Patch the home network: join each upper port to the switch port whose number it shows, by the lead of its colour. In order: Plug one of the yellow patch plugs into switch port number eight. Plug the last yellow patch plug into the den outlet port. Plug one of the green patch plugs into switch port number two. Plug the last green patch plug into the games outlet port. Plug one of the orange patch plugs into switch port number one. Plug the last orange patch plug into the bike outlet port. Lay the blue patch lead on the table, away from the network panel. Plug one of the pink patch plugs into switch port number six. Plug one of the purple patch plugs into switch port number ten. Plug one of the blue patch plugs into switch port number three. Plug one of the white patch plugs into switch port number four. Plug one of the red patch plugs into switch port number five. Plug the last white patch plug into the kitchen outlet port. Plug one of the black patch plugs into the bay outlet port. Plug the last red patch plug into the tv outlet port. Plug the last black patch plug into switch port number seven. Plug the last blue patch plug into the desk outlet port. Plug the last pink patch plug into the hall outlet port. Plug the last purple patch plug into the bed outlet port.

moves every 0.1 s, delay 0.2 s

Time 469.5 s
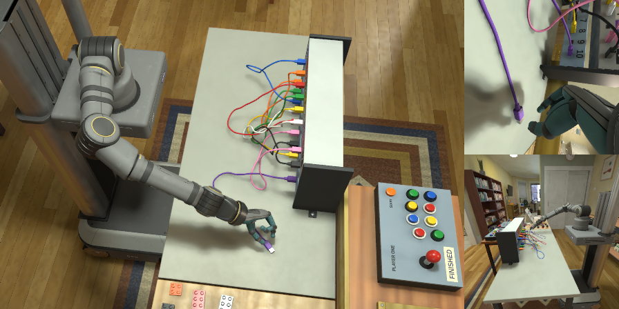C559 R524804366539572443583500556012t513522604i513556605m506536562e424733402

R501521500
R501517500
hold
hold
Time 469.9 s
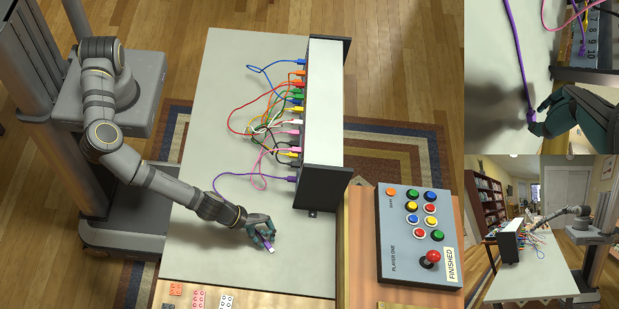C559 R524810366539572443583500556012t513522604i513556605m506536562e425738402

R502503499
Rt500502500i500498500
Rt500504500i500496500
Ri500496500
Rt500504500i500496500
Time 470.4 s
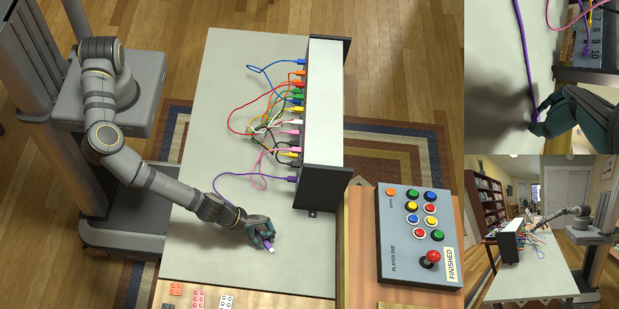C559 R524811366539572443583500556010t513523604i513555605m506536562e425739402

Rt500503500i500496500
Rt500503500i501496500
Rt499500500i500499500
Rt500504499i501495498
Rt501508497i501491496m500500497
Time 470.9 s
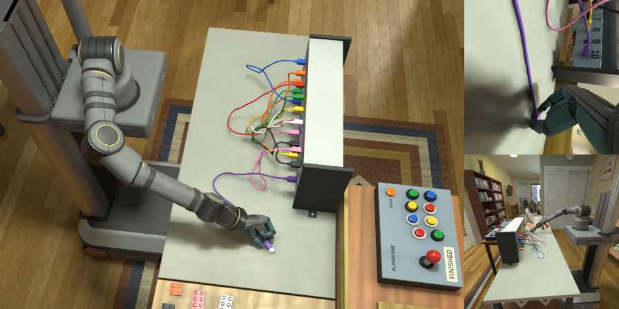C559 R524811366539572443583500556005t513526604i513551606m506536562e425739402

Rt501510497i501490496
R502500500t501511497
R502494500m500500497
R501487499
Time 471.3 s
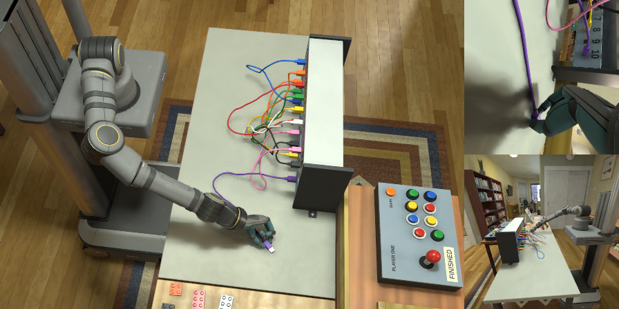C559 R524811366539572443583500556004t513527604i513550605m506536559e425739402

R501482499m500500497
R501481499
R502486500t501510497m500500497
hold
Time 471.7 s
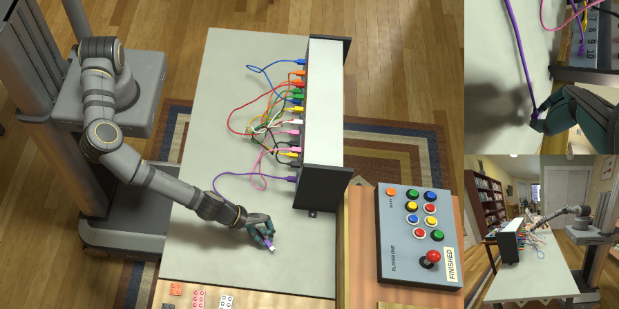C559 R524807366539572443583500556004t513527604i513550605m506537557e424735402

hold
Rm500501498
hold
hold
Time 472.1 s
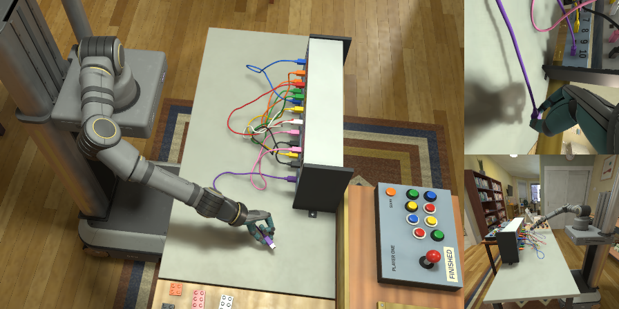C559 R524804366539572443583500556004t513527604i513550605m506537553e424733402

R498497503500498500500
R494490509500496500500
R486479519500491500500
R480470528500488500500
R479465537500484500500
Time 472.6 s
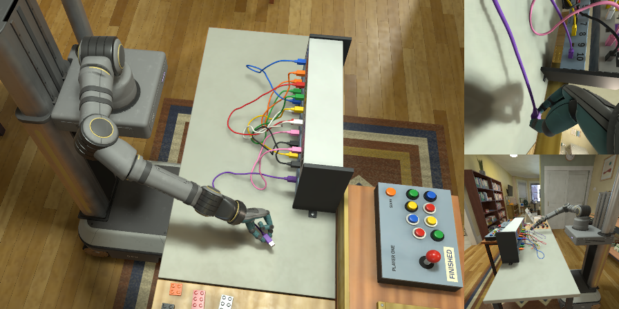C559 R523801369541572444580500559004t513527604i513550605m506538553e421731401

R482463544501482500500
R488464550501480501500
R494465554501479501500
R497466557500478501500
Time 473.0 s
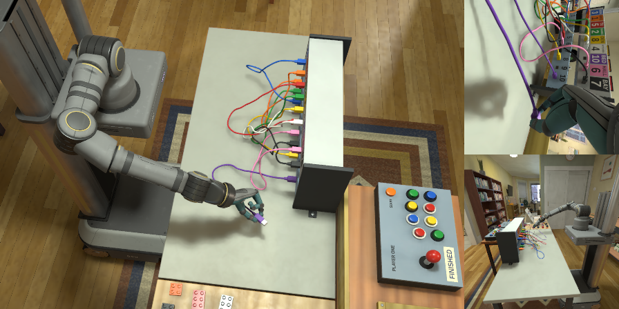C559 R517789382550572453569500573004t513527604i513550605m506538553e410725402

R499467558500478500500
R499468558501479500500
R500469557501479501500
R503471555501480501500
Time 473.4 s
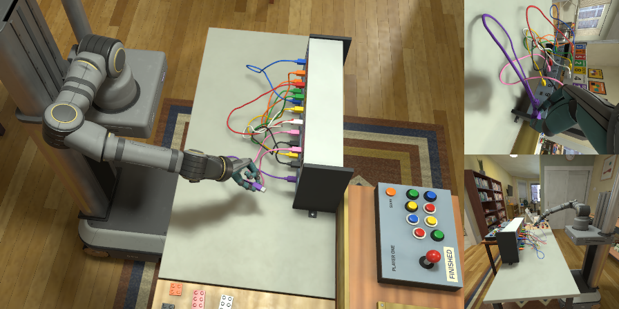C559 R516778401560572466550500587004t513527604i513550605m506538553e406721403

R507474553501480501500
R519483548501481500500
R530492542501482500500
R541501534500485500500
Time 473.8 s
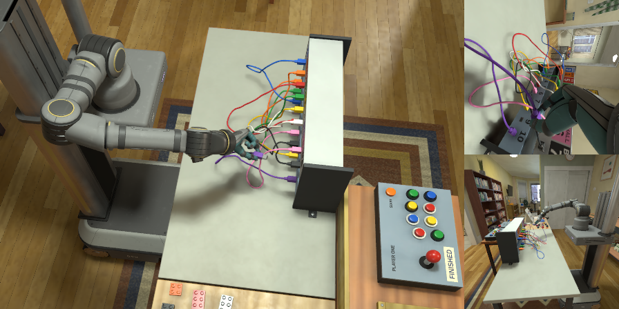C559 R518769419565573480530500595004t513527604i513550605m506538553e408719403

R545506527500487501500
R542506518500491501500
R537505511500494500500
R528503504
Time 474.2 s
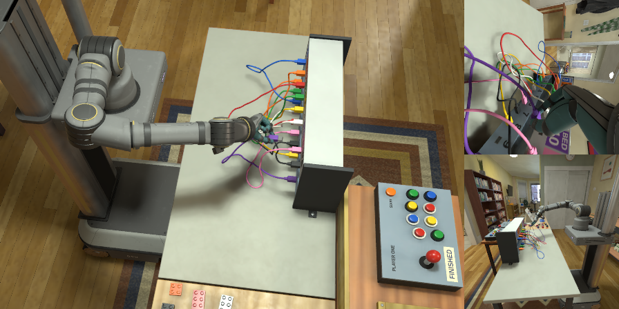C559 R530769429567574490515500599004t513527604i513550605m506538553e424722402

R519502501
R511501499
R506501499
hold
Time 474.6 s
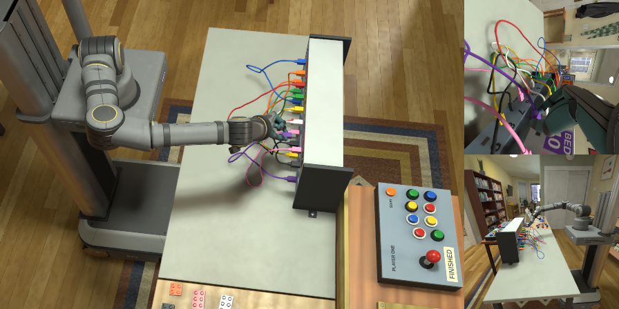C559 R537770430567574492512500599004t513527604i513550605m506538553e431724403

hold
hold
R506501499
R509501498
R511501498
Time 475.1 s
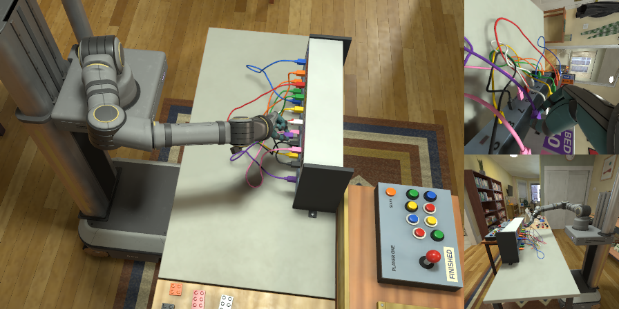C559 R538770430567573492512500599004t513527604i513550605m506538553e431724403

R511501498t502510497i501492498
R511501498
R510501499
hold
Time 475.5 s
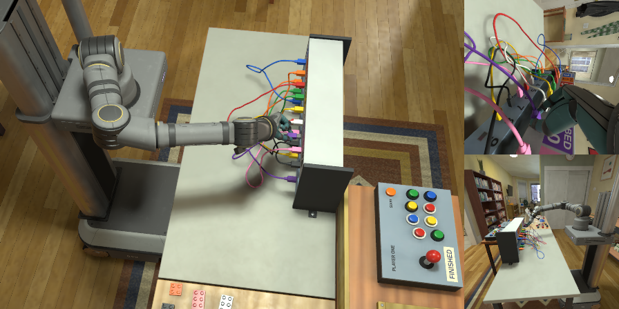C559 R541769429567573492512500599004t513528604i513551605m506538553e434724404

hold
Ri501490497
hold
R504502498
